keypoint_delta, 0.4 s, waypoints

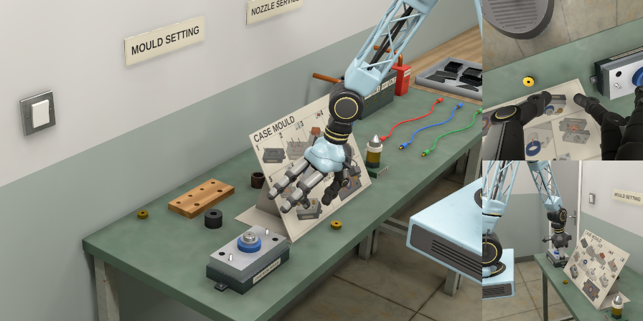R 214 903 1578, -18 98 3, -84 -13 -52, 40, tips 0 -32 175, 30 124 157, 0 31 178, -30 125 157. Base. Camera 1023, 1 45 89, 100 -2 0

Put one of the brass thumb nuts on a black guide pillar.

R534527544507496510551510478t500500500i500500500m500500500r500500500 B500500500
